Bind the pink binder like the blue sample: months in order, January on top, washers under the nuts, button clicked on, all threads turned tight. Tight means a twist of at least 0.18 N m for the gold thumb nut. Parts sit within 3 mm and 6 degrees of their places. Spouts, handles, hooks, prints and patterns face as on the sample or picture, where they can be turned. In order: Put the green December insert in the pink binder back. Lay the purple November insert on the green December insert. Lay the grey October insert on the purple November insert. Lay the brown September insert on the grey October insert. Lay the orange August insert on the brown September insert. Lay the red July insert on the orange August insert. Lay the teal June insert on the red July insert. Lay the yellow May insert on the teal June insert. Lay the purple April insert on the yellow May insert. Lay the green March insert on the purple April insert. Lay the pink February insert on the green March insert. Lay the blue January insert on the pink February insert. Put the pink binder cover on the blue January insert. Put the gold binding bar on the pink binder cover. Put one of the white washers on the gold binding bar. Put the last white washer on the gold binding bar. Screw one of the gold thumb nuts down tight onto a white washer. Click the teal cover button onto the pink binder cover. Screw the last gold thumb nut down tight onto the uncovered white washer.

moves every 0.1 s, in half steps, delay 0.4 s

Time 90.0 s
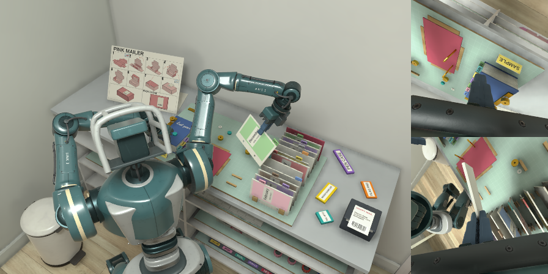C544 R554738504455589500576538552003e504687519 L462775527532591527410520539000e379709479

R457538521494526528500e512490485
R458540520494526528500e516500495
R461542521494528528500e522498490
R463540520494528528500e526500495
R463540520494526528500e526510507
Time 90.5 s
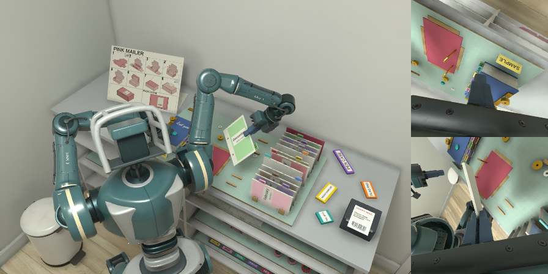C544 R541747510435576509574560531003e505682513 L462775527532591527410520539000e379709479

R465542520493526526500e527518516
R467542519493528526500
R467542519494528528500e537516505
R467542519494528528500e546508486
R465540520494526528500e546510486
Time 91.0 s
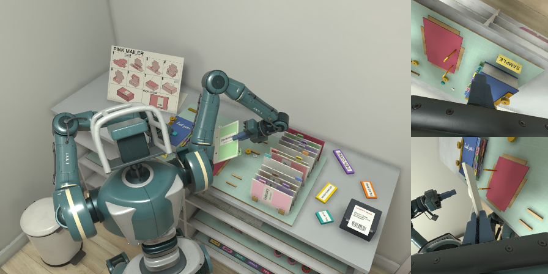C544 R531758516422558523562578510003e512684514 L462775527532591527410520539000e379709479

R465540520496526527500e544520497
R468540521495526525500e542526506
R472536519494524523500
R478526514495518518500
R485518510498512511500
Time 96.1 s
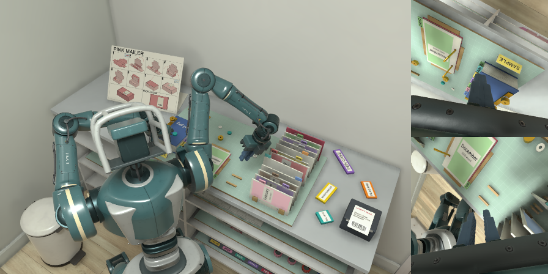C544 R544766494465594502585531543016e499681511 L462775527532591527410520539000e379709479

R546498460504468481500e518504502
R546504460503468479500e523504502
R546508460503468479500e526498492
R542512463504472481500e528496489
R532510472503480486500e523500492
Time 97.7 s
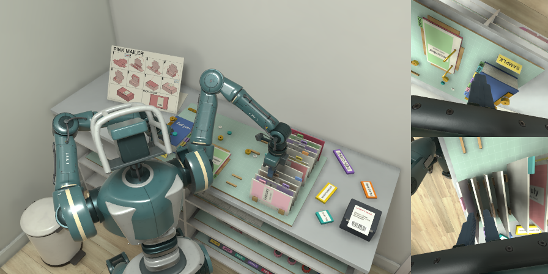C544 R568765474499600500553500585016e509682511 L462775527532591527410520539000e379709479

R512546492
R508534494
R505520497500500500500
R502508499
hold
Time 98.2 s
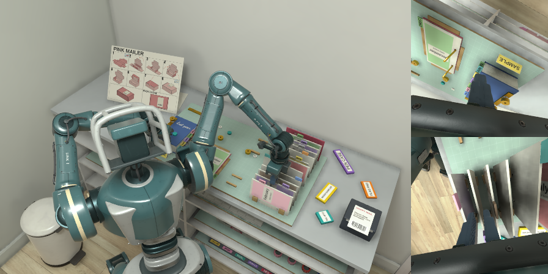C544 R572775472500600500553500585016e519686512 L462775527532591527410520539000e379709479

hold
R500500500500500500484
hold
hold
hold
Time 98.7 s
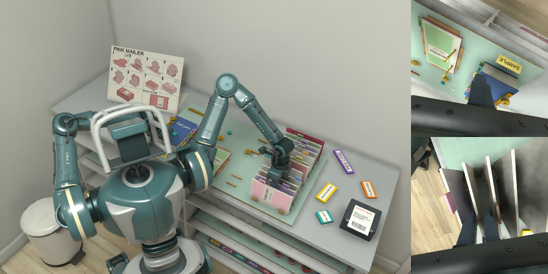C544 R572779471500600500553500585016e521686512 L462775527532591527410520539000e379709479

hold
hold
R498484501
R497466502
R495436503
R493412504
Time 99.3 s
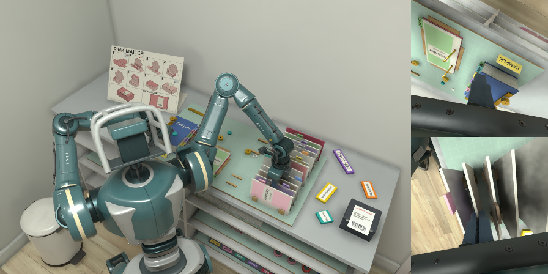C544 R572779471500600500553500585003e521686512 L462775527532591527410520539000e379709479

R492396506e449486502
R492394506e453484495
R493398504e462486494
R492408506e471490495
R489432509499504506500e480496499
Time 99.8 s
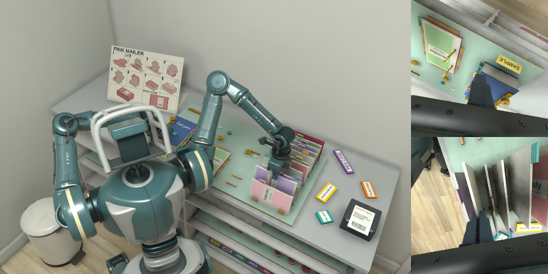C544 R571761472500600500553500585003e511684514 L462775527532591527410520539000e379709479

R483454514498508508500e489502505
R473470520497516517500e495510515
R464476529495522522500
R458480535495524525500
R453484538496526527500
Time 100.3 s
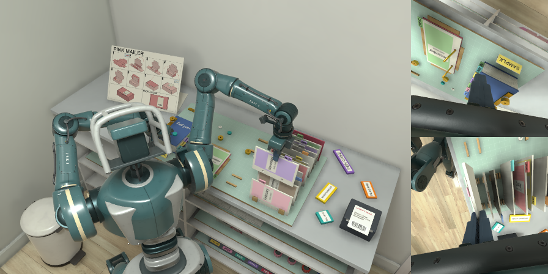C544 R568740474497600499555502583003e504683513 L462775527532591527410520539000e379709479

R452492539495526529500
R452502539495528529500
R451508542494528528500e495524522
R451514542494528528500e489512512
R454520542494526528500e485494495
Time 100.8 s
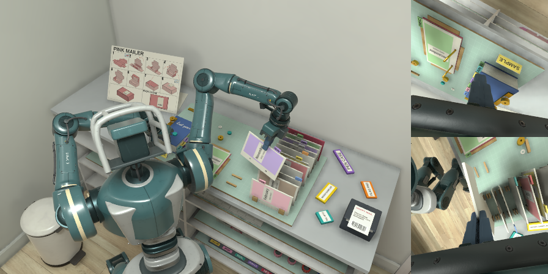C544 R556735483475597498570520569003e503688519 L462775527532591527410520539000e379709479

R457526540494526528500e487484487
R459532539494526528500e491482482
R460534538496528527500e497480481
R462536537496528527500e503480479
R464538536494526528500e512480478
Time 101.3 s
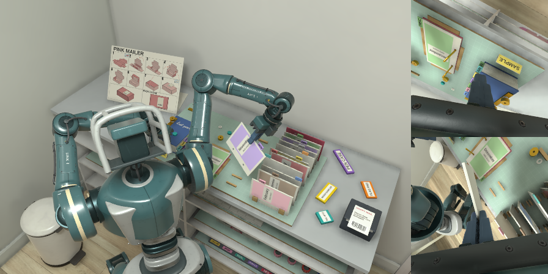C544 R544740494451587501577542548003e501690521 L462775527532591527410520539000e379709479

R467542534494526528500e521480474
R469542533494528528500e530480473
R469542533494528528500e535488480
R472542533494528528500e535506499
R473544532495528525500e538514504
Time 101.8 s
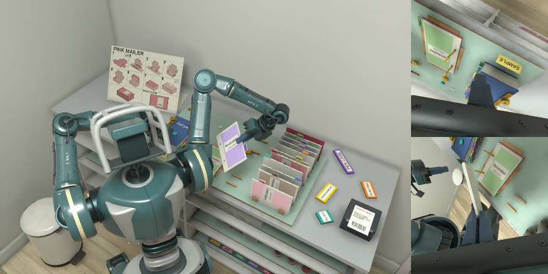C544 R534750504432573511572563527003e502685516 L462775527532591527410520539000e379709479

R475544531496528527500e545506492
R475542531494526528500e548508492
R475542531494526528500e545520504
R474542534493528526500e543526510
R474540534493528526500
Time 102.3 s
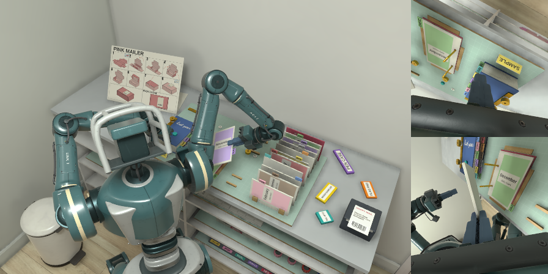C544 R526762512421555527558581506003e513685514 L462775527532591527410520539000e379709479

R475540531495526525500
R477538530497524524500
R482528524496518519500
R490518514498512511500
R494508506
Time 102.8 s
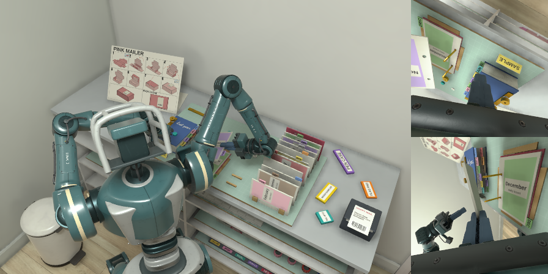C544 R519773521418537544536593490003e525691516 L462775527532591527410520539000e379709479

hold
hold
R502500499498500501500
hold
hold
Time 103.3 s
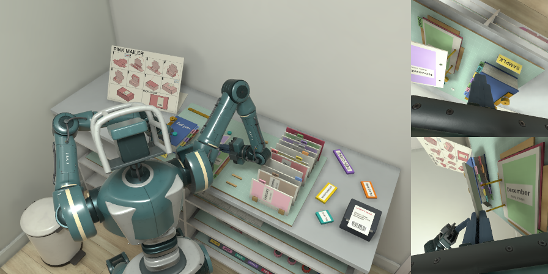C544 R516778524420530552526595485003e530695516 L462775527532591527410520539000e379709479

R500504500
R500510500
R500514500
R498514501498500497500
R498512501498500494500
R498510501498500494500
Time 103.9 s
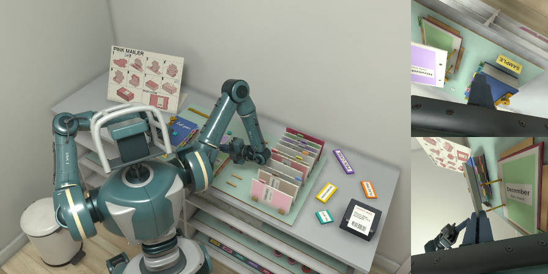C544 R516778524420530551526595484003e530696516 L462775527532591527410520539000e379709479

hold
R500502500
hold
hold
R499510498498500497500
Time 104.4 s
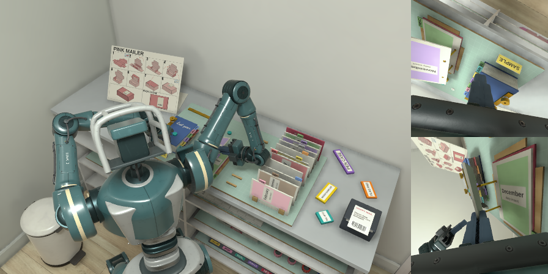C544 R516781525421533551529594483003e530697517 L462775527532591527410520539000e379709479

R497520499493500493519
R497532499488500486500
R501542497486498478500
R502544496486500478500
R504542495485500481500
R508540494488500482500
R512538492488500482500
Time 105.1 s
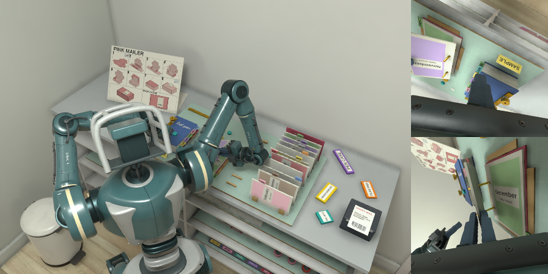C544 R515787524424542549536591478017e527697519 L462775527532591527410520539000e379709479

R517524489490500485500
R524508486493500490494
R527494487496496491500
R524484493499490491500
R524470501501482487500
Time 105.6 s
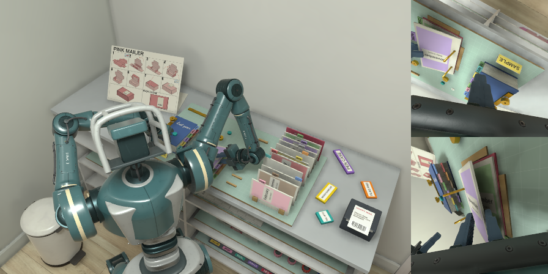C544 R517797523432560543551580468022e524699523 L462775527532591527410520539000e379709479

R530458506503474483500e456470495
R533452510504470481500e452468493
R537450509506468480500
R543452507506468480500
R548456507504468481500
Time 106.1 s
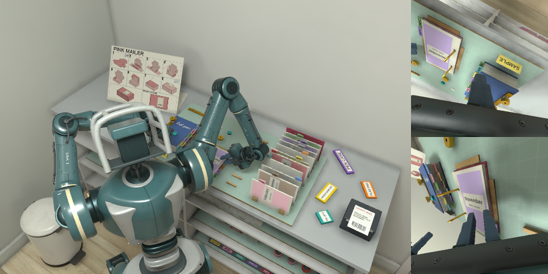C544 R524793521436568536562573472016e517696523 L462775527532591527410520539000e379709479

R549458506504468481500
R551460505504468481500
R554462503506468480500
R559464502506468480500e502490489
R560468501506468480500e507492488
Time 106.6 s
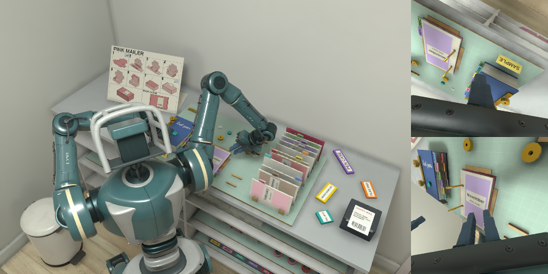C544 R536780523441578520579561496016e509691522 L462775527532591527410520539000e379709479

R562470500504470481500e512496492
R562474500504470481500e513498494
R565476500505468478500e514498493
R565480500505468478500e517498493
R567480499504468481500
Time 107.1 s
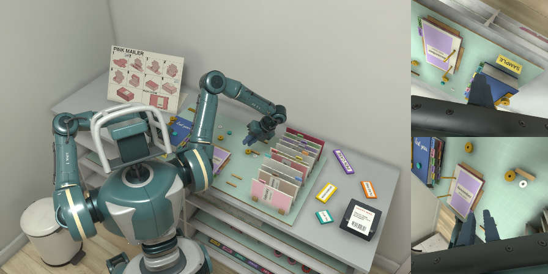C544 R551771524452588509586545523016e509689520 L462775527532591527410520539000e379709479

R569484500504468481500
R571488499506468480500
R574490499505470478500e527502490
R574492499505470478500e528510498
R573498502506468480500e525520510
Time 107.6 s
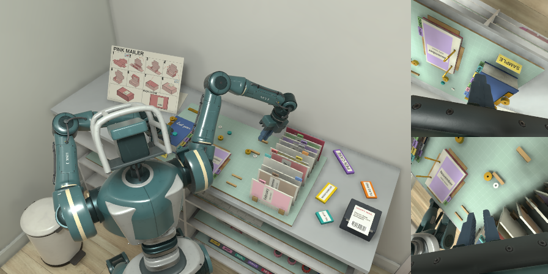C544 R568764524468595501582528550016e515690518 L462775527532591527410520539000e379709479

R570506502506468480500
R566512502504470481500
R560512501504472481500
R546508501503480486500
R530504502503488491500
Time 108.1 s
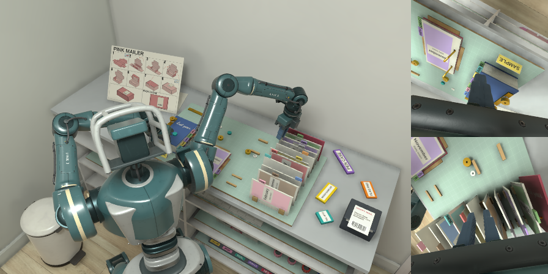C544 R587763525487599499568510573016e522693518 L462775527532591527410520539000e379708479

R514502500501494494500
hold
hold
hold
R505514497e508502494
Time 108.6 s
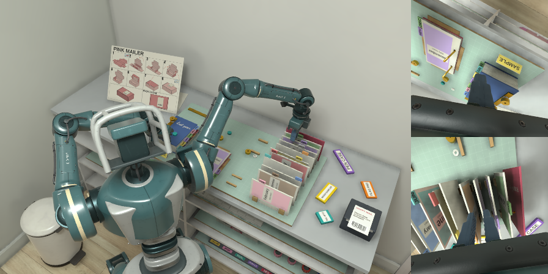C544 R600765525499600500554500584016e526695518 L462775527532591527410520539000e379708479

R512530492e517508493
R518548488e527516497
R520558487e529520500
R517554489
R510540493
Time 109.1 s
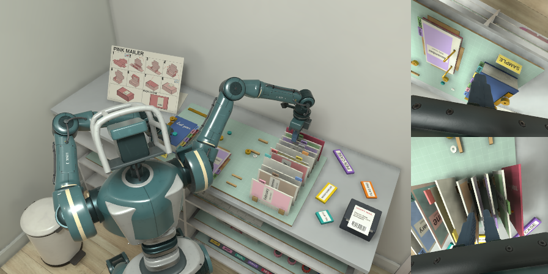C544 R601768524500600500553500585016e528695517 L462775527532591527410520539000e379709479

R503520498
hold
R500500500
R500500500500500500484
hold
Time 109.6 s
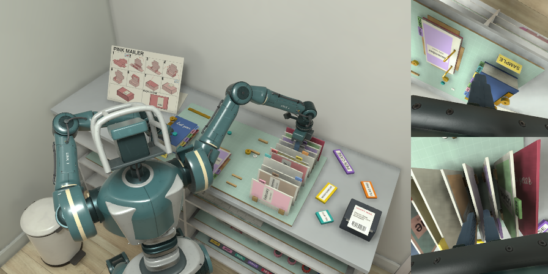C544 R604779522500600500553500585016e533700518 L462775527532591527410520539000e379709479

hold
hold
hold
hold
R498484501
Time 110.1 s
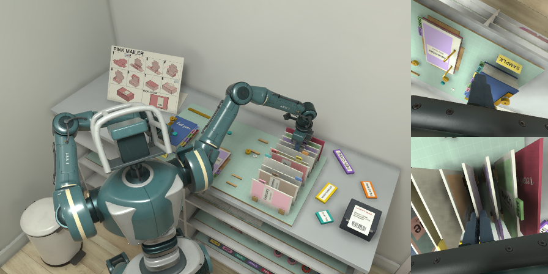C544 R604779522500600500553500585004e533700518 L462775527532591527410520539000e379709479

R498466501
R495436503
R493412504e477484501
R492394506e476482499
R493392507e481478493
R493398507e488478489
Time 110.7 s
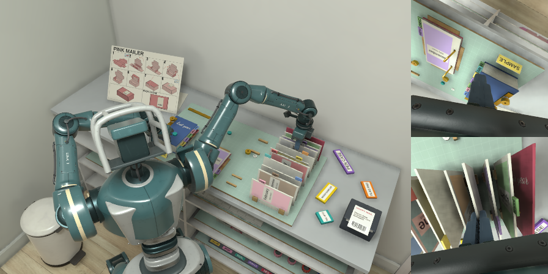C544 R604772523500600500553500585003e531698517 L462775527532591527410520539000e379709479

R491408504e492490496
R485430503501502504500e494500502
R476454504498506508500e496498501
R458470506497516517500e490494499
R441476505495522522500e486490500
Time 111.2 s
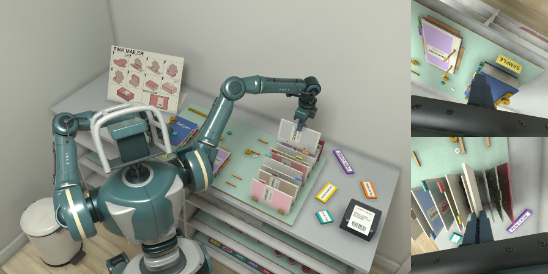C544 R602748524500600500553500585003e527694516 L462775527532591527410520539000e379708479

R431478505495524525500e482486495
R427482505494526528500e481488496
R428490504494526528500e481494503
R428502504494528528500e479496509
R429510501493528529500
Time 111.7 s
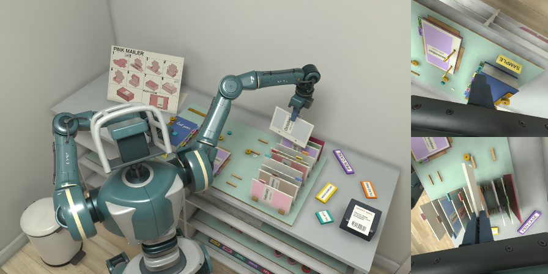C544 R589737525485599498564511576003e524691516 L462775527532591527410520539000e379709479

R431514500493526529500e479490502
R431520500495526529500e480482492
R432526499494526528500e481482489
R434532498494526528500e483484489
R435534500494526528500e487482484
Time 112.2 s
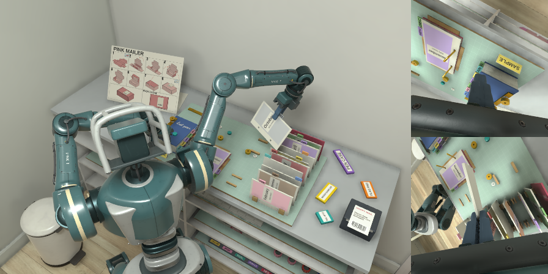C544 R570737525460592499575533557003e517690517 L462775527532591527410520539000e379709479

R438536500494528528500e491488489
R440538499494528528500e493496497
R444542499494526528500e501492490
R447542499494526528500e508492487
R448542498494526528500e509500496
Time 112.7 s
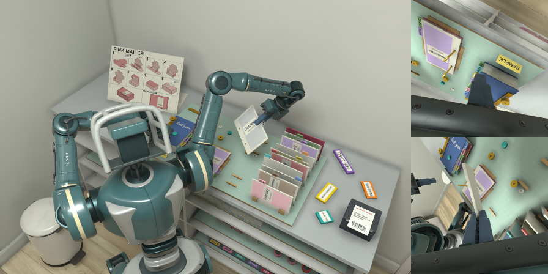C544 R553746525439579507575555536003e513685514 L462775527532591527410520539000e379709479

R450542500493526526500e511508505
R452544500493526526500
R454542499494528528500
R454542499494528528500
R454542499494526528500
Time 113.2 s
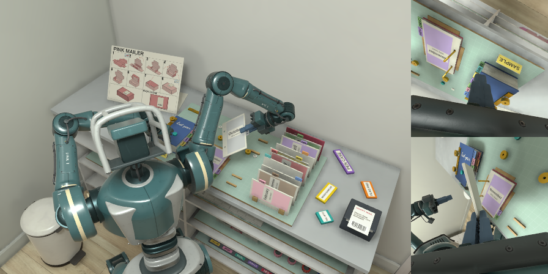C544 R538757524424562520565575515003e515685513 L462775527532591527410520539000e379709479

R452542500494526528500
R452542500494526528500
R455540501493526526500
R460538500494524523500e539522498
R468528499497518517500
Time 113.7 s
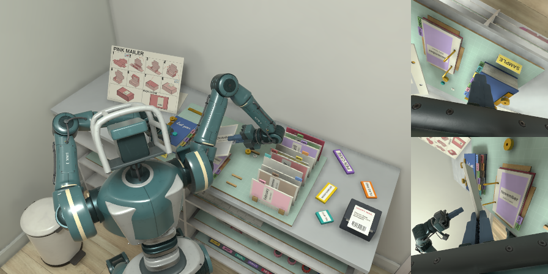C544 R526769524418543537545589496003e521690516 L462775527532591527410520539000e379709479

R478516500498512511500
R490508499
hold
R500500500
hold
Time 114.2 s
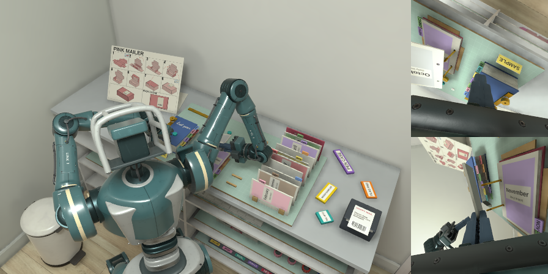C544 R516777524419530551526595485003e529695516 L462775527532591527410520539000e379709479

hold
R501504502
R501510502
R500514500499500498500
R500514500498500497500
R498512501497500495500
R498512501
